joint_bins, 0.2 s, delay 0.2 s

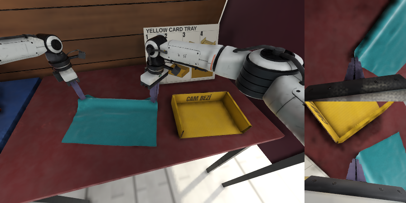R joints 88 2 -98 53 -85 82 -1, 560 -9 44, -2 3 -100, -78 63 4, 2. L joints 97 40 -115 60 108 -76 -32, 577 350 46, -3 -3 -100, -75 -65 4, 2. Torso joints 330. Base. Head 0 49. Camera 150 0 496, 66 0 -75, 0 -100 0

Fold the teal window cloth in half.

137 138 127 162 126 128 124 0 140 146 129 161 117 126 108 3 128 128 128 128 128 128
